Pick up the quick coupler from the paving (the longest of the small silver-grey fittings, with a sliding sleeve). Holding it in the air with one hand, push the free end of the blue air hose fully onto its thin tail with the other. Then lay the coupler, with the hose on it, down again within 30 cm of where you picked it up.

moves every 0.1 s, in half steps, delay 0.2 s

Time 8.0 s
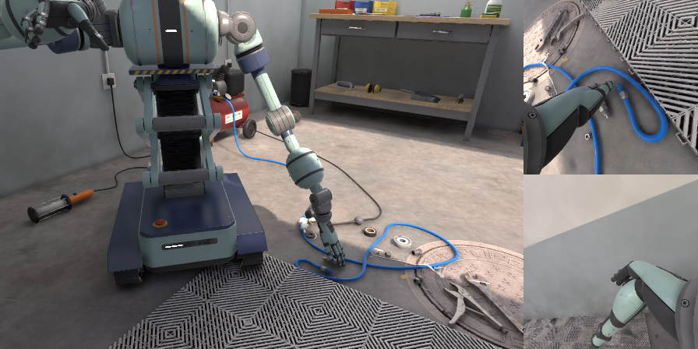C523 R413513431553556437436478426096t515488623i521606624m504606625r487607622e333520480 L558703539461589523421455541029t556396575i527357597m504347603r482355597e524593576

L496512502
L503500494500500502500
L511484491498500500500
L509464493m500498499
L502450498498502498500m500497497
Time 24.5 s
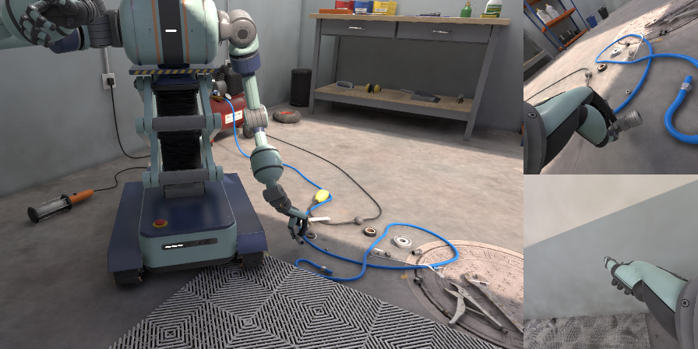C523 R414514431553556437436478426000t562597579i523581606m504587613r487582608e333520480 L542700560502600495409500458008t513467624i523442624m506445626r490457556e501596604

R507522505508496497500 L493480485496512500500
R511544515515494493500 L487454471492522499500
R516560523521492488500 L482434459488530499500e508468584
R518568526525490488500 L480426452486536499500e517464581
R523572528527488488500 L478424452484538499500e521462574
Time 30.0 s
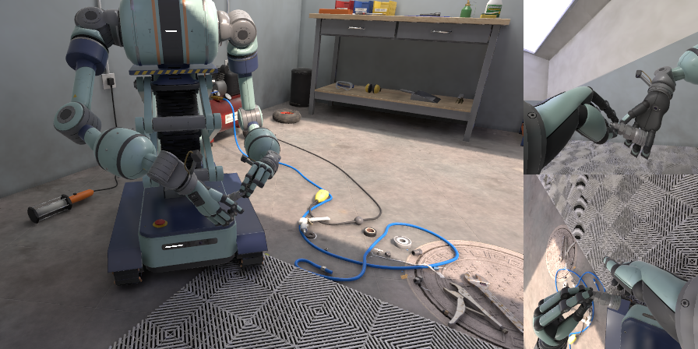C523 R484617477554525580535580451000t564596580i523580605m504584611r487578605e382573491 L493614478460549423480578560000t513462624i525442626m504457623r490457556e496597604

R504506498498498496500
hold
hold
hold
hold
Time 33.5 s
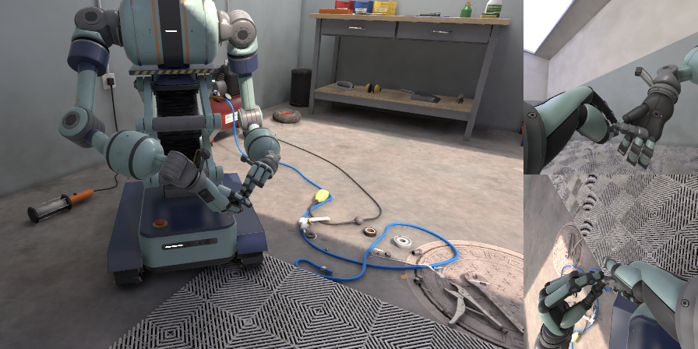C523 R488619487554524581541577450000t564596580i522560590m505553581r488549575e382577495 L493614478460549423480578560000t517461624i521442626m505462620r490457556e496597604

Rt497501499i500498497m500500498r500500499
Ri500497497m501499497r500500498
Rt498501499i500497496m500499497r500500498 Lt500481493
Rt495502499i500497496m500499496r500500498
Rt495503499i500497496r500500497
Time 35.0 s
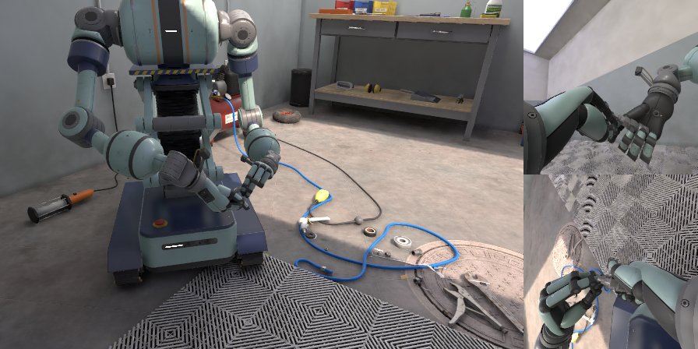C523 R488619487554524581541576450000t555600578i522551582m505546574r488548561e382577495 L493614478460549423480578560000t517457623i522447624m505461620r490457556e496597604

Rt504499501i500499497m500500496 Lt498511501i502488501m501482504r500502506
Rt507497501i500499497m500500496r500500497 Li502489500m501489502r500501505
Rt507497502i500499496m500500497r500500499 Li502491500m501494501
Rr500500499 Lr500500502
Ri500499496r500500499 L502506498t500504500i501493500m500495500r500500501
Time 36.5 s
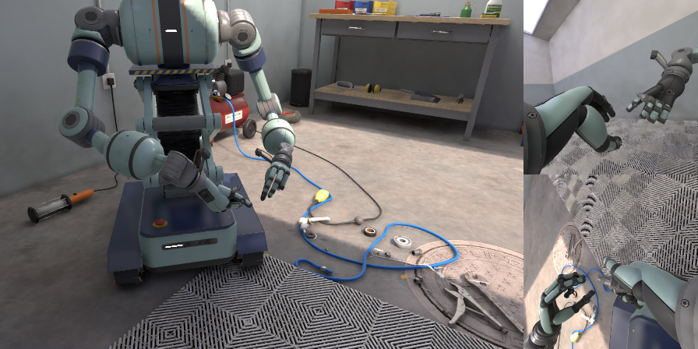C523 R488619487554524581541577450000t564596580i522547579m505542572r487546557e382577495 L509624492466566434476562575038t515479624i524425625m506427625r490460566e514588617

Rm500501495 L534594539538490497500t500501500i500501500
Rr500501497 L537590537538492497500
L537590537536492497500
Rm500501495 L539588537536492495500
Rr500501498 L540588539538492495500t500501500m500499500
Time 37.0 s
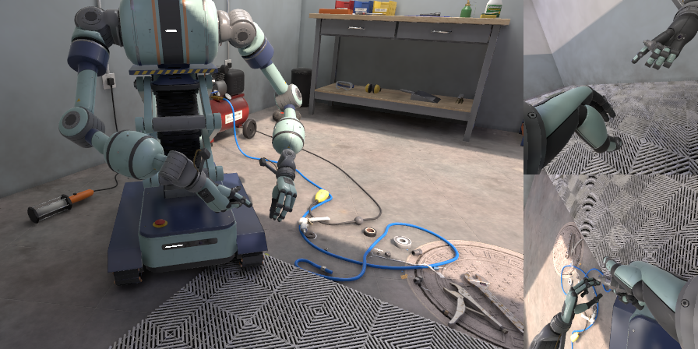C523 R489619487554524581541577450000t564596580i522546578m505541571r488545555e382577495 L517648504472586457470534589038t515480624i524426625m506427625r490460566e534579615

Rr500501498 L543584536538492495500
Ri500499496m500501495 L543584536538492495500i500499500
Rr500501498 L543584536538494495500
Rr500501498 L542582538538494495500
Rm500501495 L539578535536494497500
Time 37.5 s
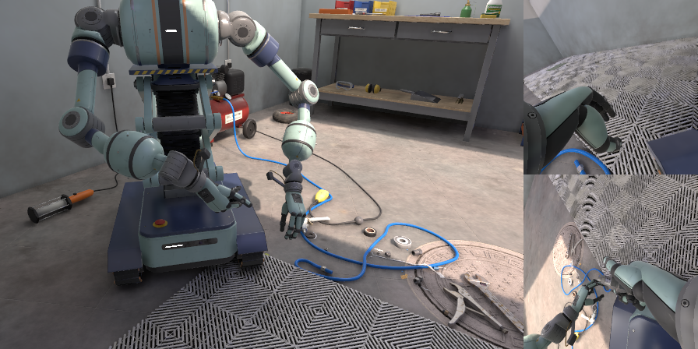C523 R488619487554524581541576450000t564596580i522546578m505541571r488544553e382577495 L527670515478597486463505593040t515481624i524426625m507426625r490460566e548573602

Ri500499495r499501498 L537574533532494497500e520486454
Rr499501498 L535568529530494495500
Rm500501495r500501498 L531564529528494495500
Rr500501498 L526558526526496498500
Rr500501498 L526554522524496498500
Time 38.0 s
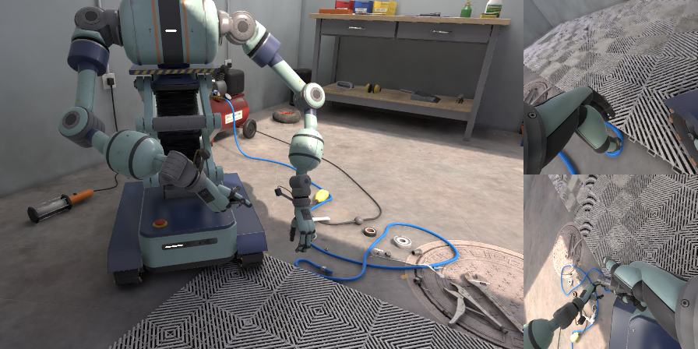C523 R488619487554524581541577450000t564596580i522545578m505540570r487543552e382577495 L538688525482597514458480589040t515481624i524425625m507426625r490460566e551573586

Rr500501498 L522546518520496498500
Rm500501495r500501498 L518542516516498499500
Rr500501498 L509528509510498499500
Rr500501498 L502518504
Rr500501498 L500512502
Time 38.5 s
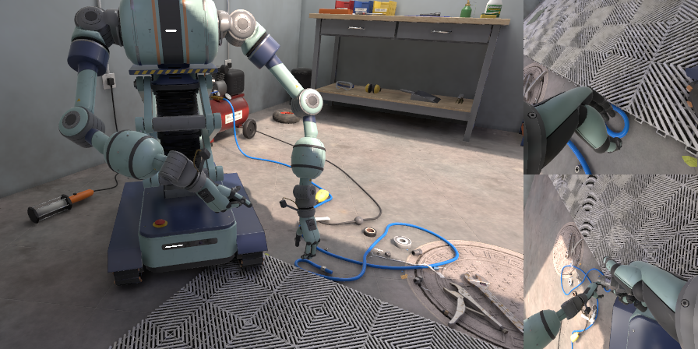C523 R488619487554524581541577450000t564596580i521545578m505540570r488543550e382577495 L543697531484594529455467583040t515481624i524425625m507426625r490460566e548577575

Rm500501495r500501498
Rr500501498
hold
Rr500501498 L502508502
hold
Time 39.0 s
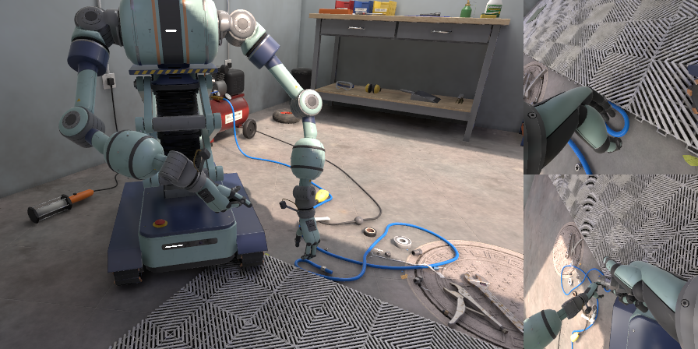C523 R488619487554524581541577450000t564596580i521544578m505540570r488542548e382577495 L543698532484594530455466582040t515481624i524425625m507426625r490460566e547577575

L502508502
hold
hold
hold
L500528502
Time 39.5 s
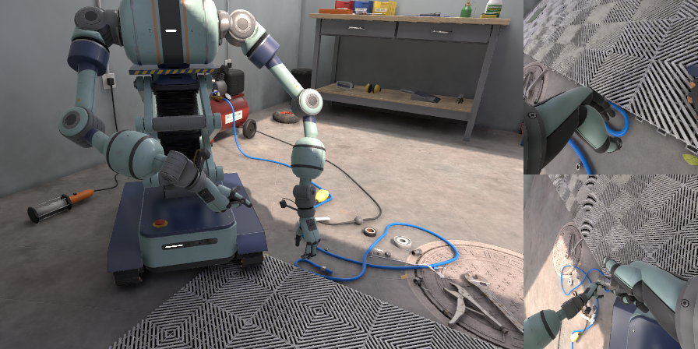C523 R489619487554524581541577450000t564596580i521544578m505540570r488542547e382577495 L543698532484594530455466582040t515481624i524425625m507426625r490460566e548577575

L500546502
L500552500
L502548500
L500544502
L499538506
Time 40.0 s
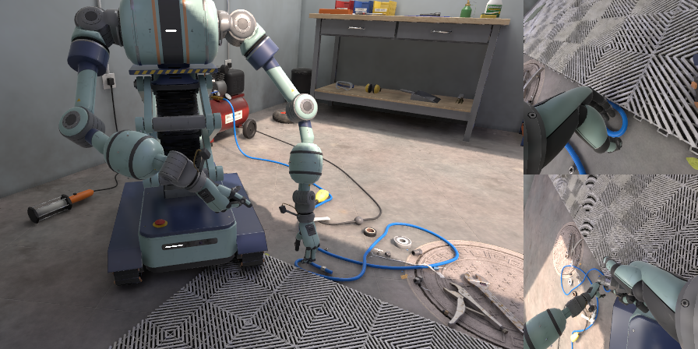C523 R489619487554524581541577450000t564596580i521544578m505540570r488542547e382577495 L543704532484594530455466582040t515481624i524425625m507426625r490460566e543580572

L493530517502506502500
L487522529502512502500
L483516536502516502500
L480512540502518502500
L476512542502518502500
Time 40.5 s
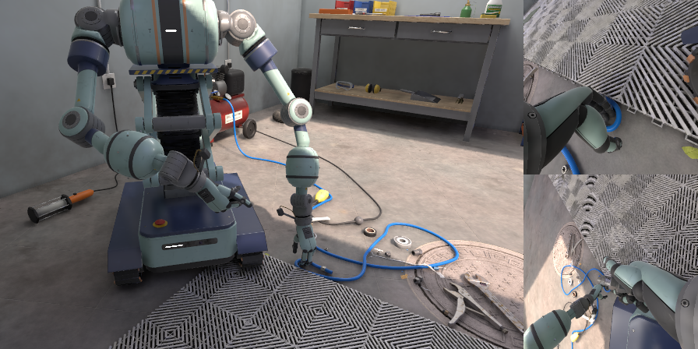C523 R488619487554524581541577450000t564596580i521544578m505540570r488542547e382577495 L541708536486594531459466585040t515481624i524425625m507426625r490460566e538584572

L476512544502518502500
L476512546502520502500e531478553
L476510546502520502500
L476510544502520502500
L476510540500518502500
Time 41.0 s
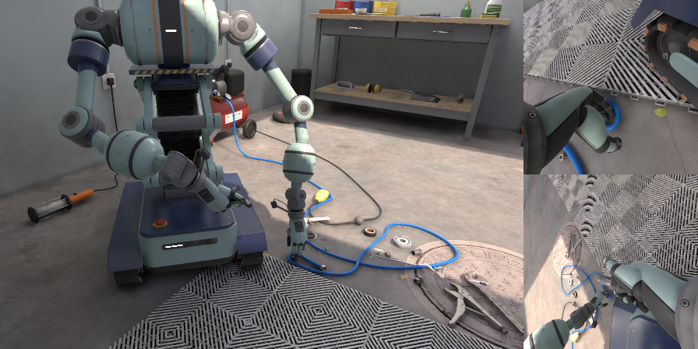C523 R488619487554524581541577450000t564596580i521544578m505540570r488542547e382577495 L536708546491594533473466590040t515481624i524425625m507426625r490460566e540583581

L477510538500518502500
L481508538502516500500
L485508531502514500500
L486506525500512502500
L495484510
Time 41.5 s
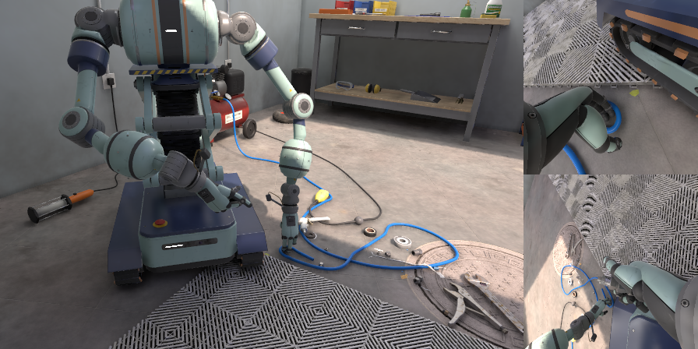C523 R489619487554524581541577450000t564596580i521544578m505540570r488542547e382577495 L529707557497594534490466593040t515481624i524425625m507426625r490460566e541582589

L505462493500502500500t500502500i500499501m500498500
L522448482496506500500t500504500i500497500m500496500
L534448477492512501500t500502500i500499500m500498500
L544462478488516501500t500504500i500497500m500496500
L544478478486518501500t500501500i500499500m500499500
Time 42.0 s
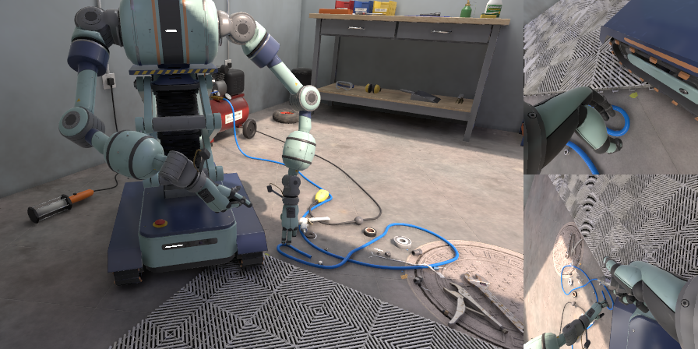C523 R488619487554524581541577450000t564596580i521544578m505540570r488542547e382577495 L531697557500595532497468595045t515483624i524423626m507423625r490460566e548576593

L539490484488518501500t501504500i500496500m500496500
L533494487490514501500t501507500i500493500m500494500
L520502494m500494500
L508506497498502500500t500505500
L502508498
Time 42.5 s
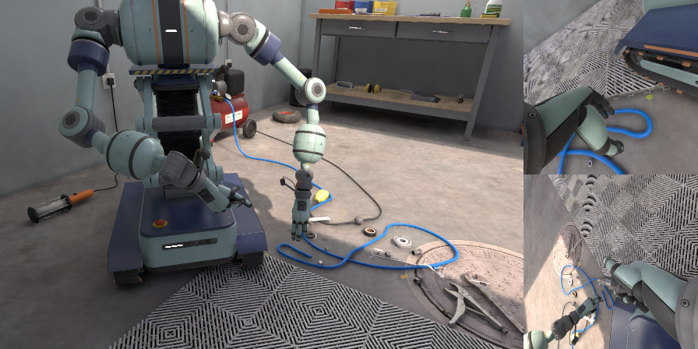C523 R488619487554524581541577450000t564596580i521544578m505540570r488542547e382577495 L541691552503598522510478597056t515489624i524417626m507417625r490460566e553569596

hold
hold
hold
L502510500
hold
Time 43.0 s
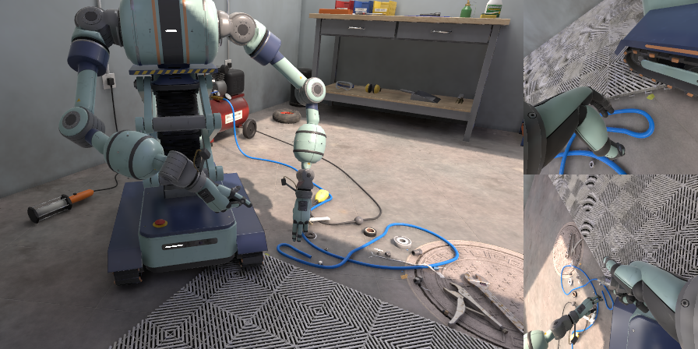C523 R488619487554524581541577450000t564596580i521544578m505540570r488542547e382577495 L541691552503598521511479597062t515492624i524415626m507415625r490460566e553569596

hold
hold
Li500498500
Lt500505501i498493501m499512496
Lt500512500i495486500m498530481
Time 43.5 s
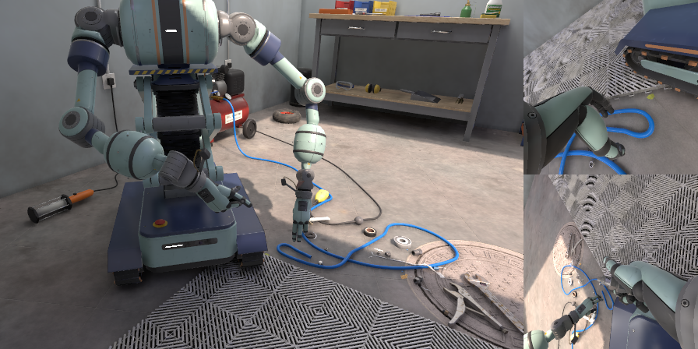C523 R488619487554524581541577450000t564596580i521544578m505540570r488542547e382577495 L541691552503598521511479597062t515492624i524415626m507415625r490460566e553570596

Lt500517499i494483498m499536463
Lt500515498i493487497m501527460
Li496493498m501512472
hold
Lm500502493
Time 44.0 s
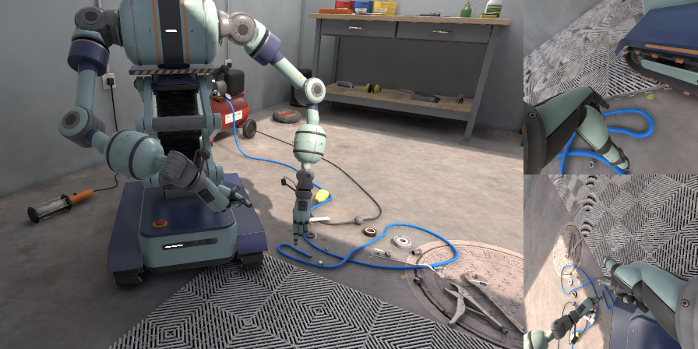C523 R488619487554524581541577450000t564596580i521544578m505540570r488542547e382577495 L541691552503598521511479597071t515510624i516395624m506454585r490460566e553570596

Lm500500495
L504508500498494500500t500498501i500502501
L504508502496484500500t500493502i500508502m500500498r500500499
L504506504496474498500t500497501i500503501m501500500r500500501
L506504501494466499500i499501500
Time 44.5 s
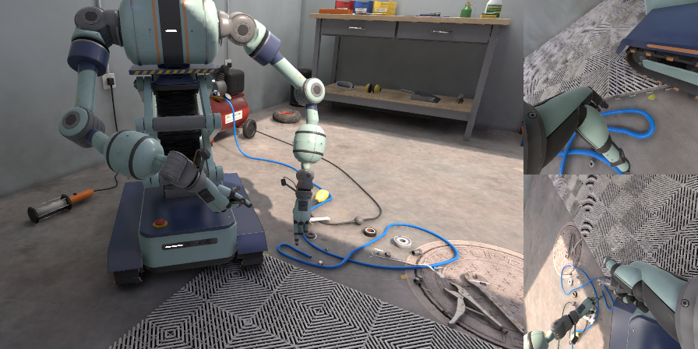C523 R488619487554524581541577450000t564596580i521544578m505540570r488542547e382577495 L541691552503598520508480598071t515511623i515395624m506456574r490460566e552570597

L508504501492464499500t500499500i499501500m500500501r500500501e489488557
L507504505494462499500t500495501i500508502m499500500r500500499e485490558
L506504503494462497500t500499500i500503500r500500499
L504506504494464499500t500497500i500502500
L508508503494464499500t500497499i500501499e480496548
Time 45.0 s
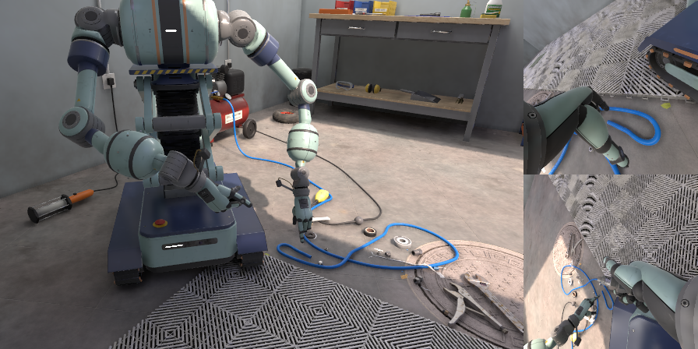C523 R488619487554524581541577450000t564596580i521544578m505540570r488542547e382577495 L542690552498599515476485596061t515505625i515403626m506456574r490460566e547572607

L506508503494464499500t500496500r500500501e478498544
L502510502494462499500t500496501i500505501r500499500e474500543
L504510502494462501500t500499500i500501500r500500501
L504510502494464501500t500496500i500504500
L504510502494464501500t500498499
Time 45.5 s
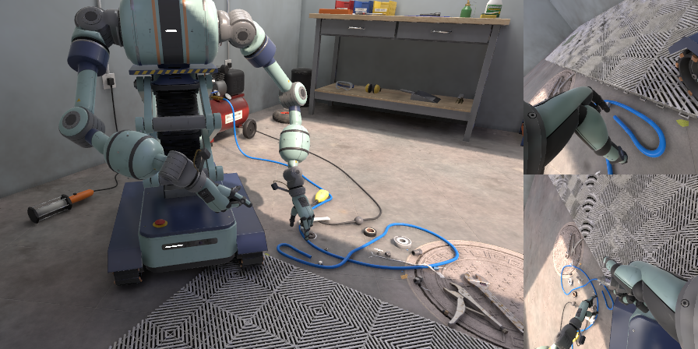C523 R489619487554524581541577450000t564596580i521544578m505540570r488542547e382577495 L543690553496600508445491583055t515501625i515406626m506456574r490460566e538576614

L502512502494462501500t500497500i500504498
L504512500494462501500t500497498i500503497
L504514500496464500500t500495495i500504494
L502514500496464500500t500495495i500502497e470506521
L502514498496462500500t500495501i500504500r500500499
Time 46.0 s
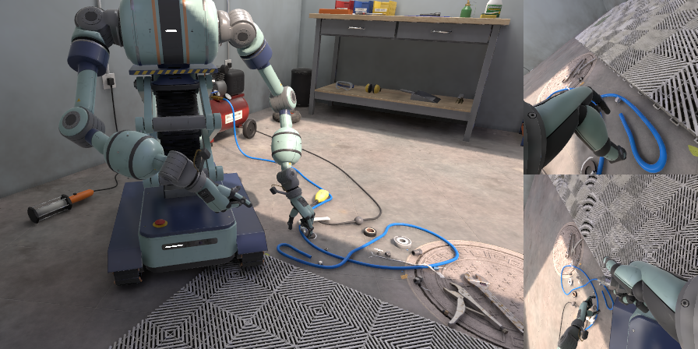C523 R488619487554524581541577450000t564596580i521544578m505540570r488542547e382577495 L544691553494600500420495560047t515496624i515412623m506456574r490460567e529581618

L502514498496462502500t500501500i500500498
L502514498496462502500t500497493i500503492
L502516496496464500500t500496495i500501500
L500516496496464500500t500493497i501505501m501500498r500500498
L500516496496464502500t499500497i500502496m501500500r500500501
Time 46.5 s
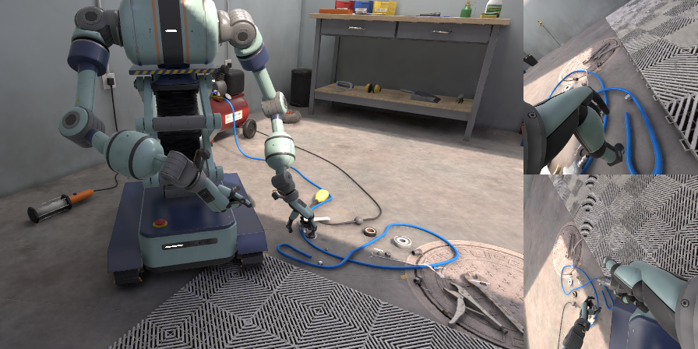C523 R488619487554524581541577450000t564596580i521544578m505540570r488542547e382577495 L544693552494600495405496532040t516492620i515416618m506456574r490460566e520587617

L502516498496462502500t500499492i500502492r500500501e470508505
L502518496498462502500i500500492m500500501
L499518494498462502500t501497493i501502494
L499518494498464502500t500498499i500501499
L501518494498464500500t500496499i500504498m500500499r500500499
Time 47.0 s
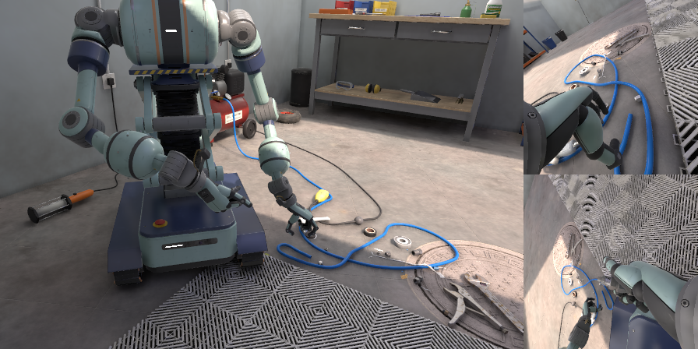C523 R488619487554524581541577450000t564596580i521544578m505540570r488542547e382577495 L544695551495599489400495495033t515486609i516420611m507456574r490460566e511592612

L502520496498462500500t500499499i500501499m500500501r500499500
L499520494498462502500t501496498i501504498r500499500
L499520494498464502500i501503499m500500501r500500501
L499522494498464502500t501496499i501505500e485506487
L501522492498462502500t500499500i500501500r500501500e497504486
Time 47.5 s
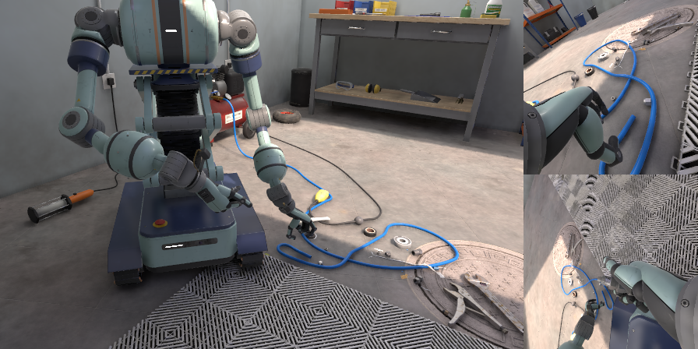C523 R488619487554524581541577450000t564596580i521544578m505540570r488542547e382577495 L544698550499599485408493462027t516482607i516424608m506456575r490459566e504596603

L501522492500462502500t500497499i500503499m500500498r500500498e499504486
L499522492500464502500t500501500i500501500m500500499r500500499e491504485
L499520494500468500500t500498500i500504500
L499518494500474500500t500498501m500500501r500500501
L500516496500482502500
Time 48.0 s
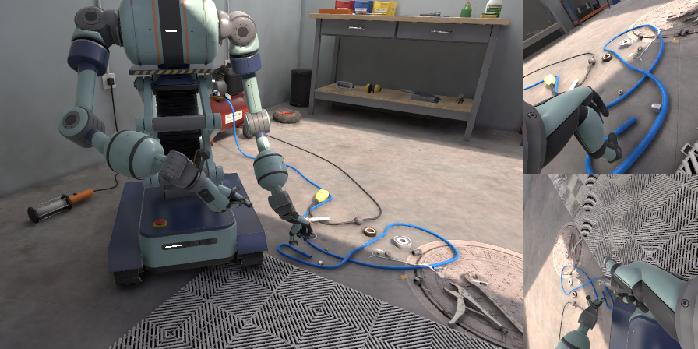C523 R488619487554524581541577450000t564596580i521544578m505540570r488542547e382577495 L544702548503599484426491434022t516479606i517428607m506456573r490460565e503599592

Lt500499500
Lt501496499i501504499m500500499r500500499
Lt501498499i500501500m499500500r500500501
Lt500498499i500502499m500500499r500500499
L506522497500498500500t500500501i499498501m500500501r500500501
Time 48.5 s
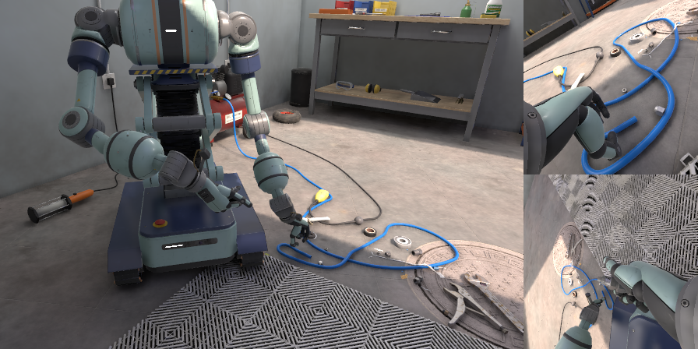C523 R488619487554524581541577450000t564596580i521544578m505540570r488542547e382577495 L544703548504599484433491426016t517475606i517433607m506456574r490460566e502599587

L510542497500496500500t500500501
L510554495500496500500
L506552495
L504544496
L504538498
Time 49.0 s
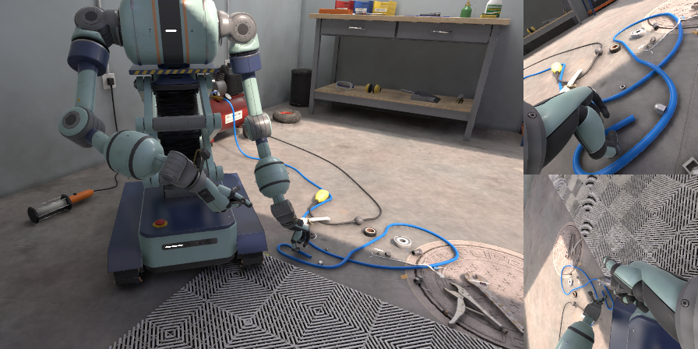C523 R489619487554524581541577450000t564596580i521544578m505540570r488542547e382577495 L545710548505599484435491425016t517475607i517431608m506456575r490460567e504599579

L504532500
hold
hold
hold
L502524498498500502500
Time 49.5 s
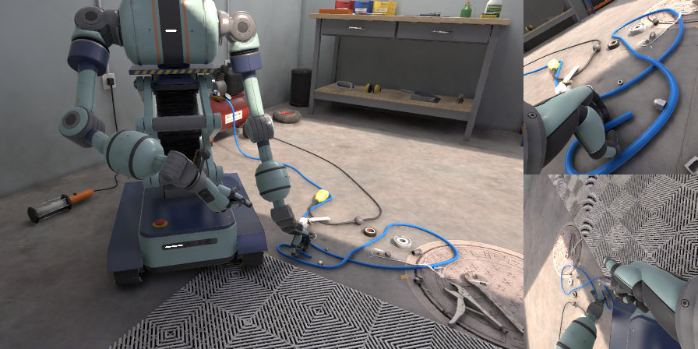C523 R488619487554524581541577450000t564596580i521544578m505540570r488542547e382577495 L545713547505599484435491425016t517475607i517431608m506456575r490460567e506598569

L502526496494500503500t500498500i500502500
L504524498496500500500t501495500i501505500
L502522498
Li500505500
L501522494i500505500
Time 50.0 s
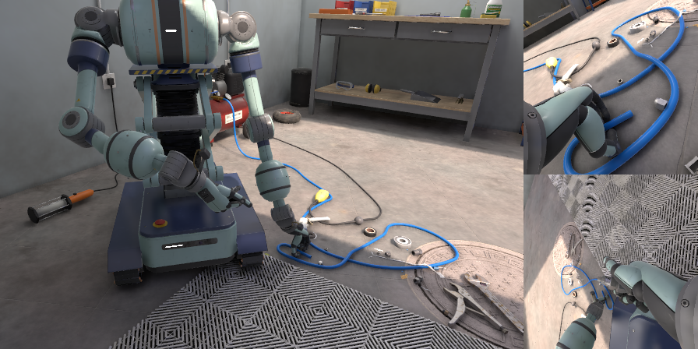C523 R488619487554524581541576450000t564596580i521544578m505540570r488542547e382577495 L545714548504598481435489425011t517472607i518434607m506456575r490460567e506598570

Lt499499499i500505500
Lt500498500i501504501
Lt500497500i501504501
Lt500497500i500505500
Lt500497500i500505500
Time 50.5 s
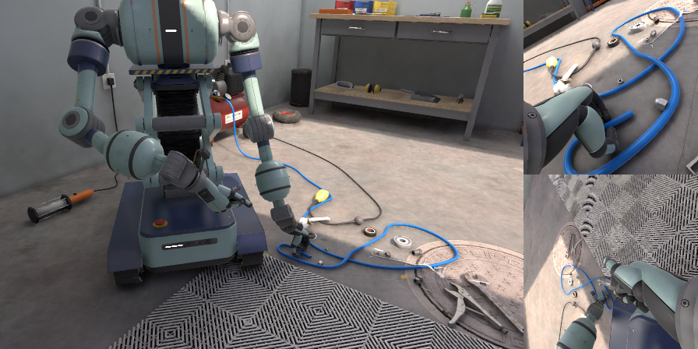C523 R488619487554524581541577450000t564596580i521544578m505540570r488542547e382577495 L545714548504598481435489425005t518468607i518440608m506456575r490460567e506598569

Lt500497500i500505500
Lt500499499i500502499m500500499r500500499
Lt500495496i501505496m500500497r500500497
Lt501491494i502509494
Lm500500497r500500497
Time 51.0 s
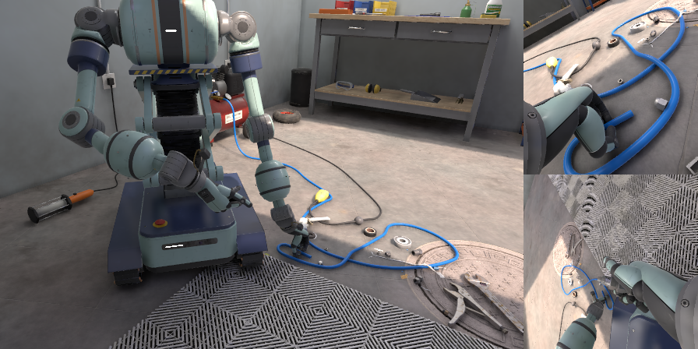C523 R488619487554524581541576450000t564596580i521544578m505540570r488542547e382577495 L545714548504598481435489425001t517466607i518443608m506456574r490460566e506598569

Lt501490496i502510496m500500497r500500497
Lt501491496m500500497r500500497
Lm500500497r500500497
L504520498t501489495i501511494m500500497r500500497
hold
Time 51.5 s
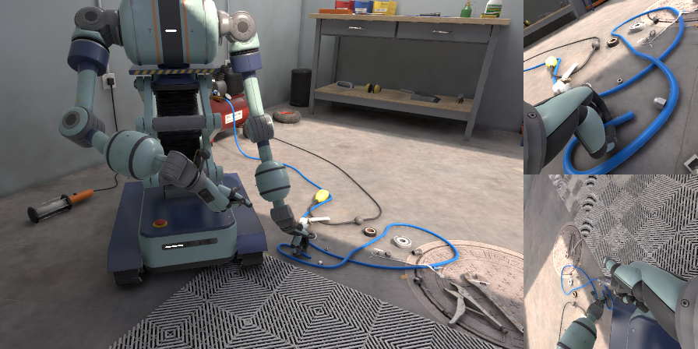C523 R488619487554524581541577450000t564596580i521544578m505540570r488542547e382577495 L545714547504598481435488425000t518465606i520444608m506456569r490460561e506598569

L503512494m500500497r500499497
L504506496
L506500495m500500497
L509492493m500499498r500499499
L515478487498506502500
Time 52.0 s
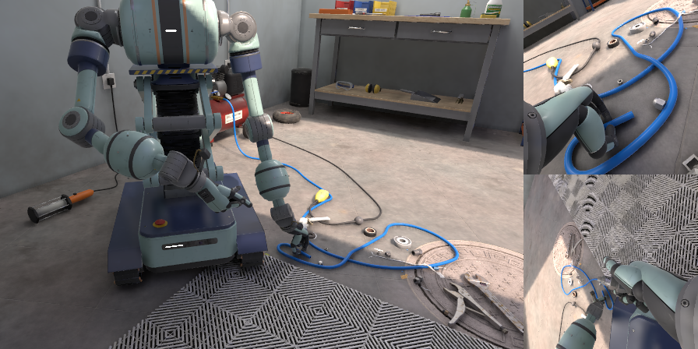C523 R488619487554524581541577450000t564596580i521544578m505540570r488542547e382577495 L545713547504598481435488425000t517465606i519444608m506456565r490459557e505598572

L520464482497512506500
L520448476497518510500
L515440469495522512500e511490597
L507436463495526514500e518486587
L500438460495526516500e518486571
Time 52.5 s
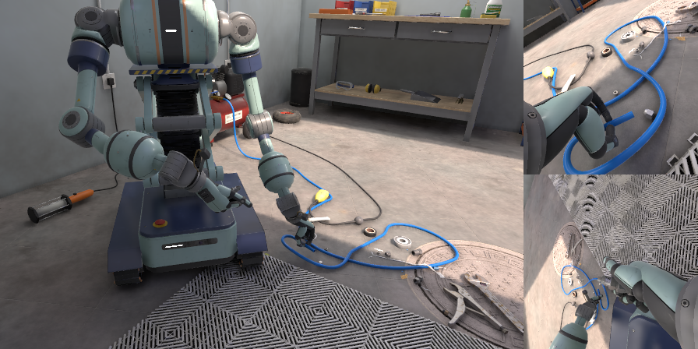C523 R488619487554524581541577450000t564596580i521544578m505540570r488542547e382577495 L548701543497598480429484431000t517465606i519444608m506455563r490458556e505599586

L498438458495526516500e519484558
L500440458495526516500e525484550
L500442458495526514500
L501446462497524514500
L501454470497520512500
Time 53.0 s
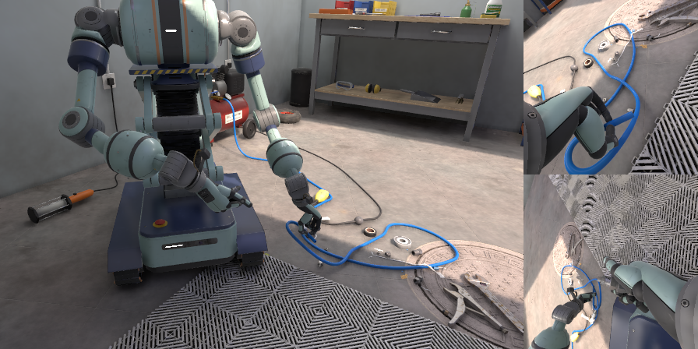C523 R489619487554524581541577450000t564596580i521544578m505540570r488542547e382577495 L548683534478595478418470450000t517464606i519444608m506455563r490458556e512596598

L500464474497516510500
L501484486499510506500
hold
L502506498500500502500
hold
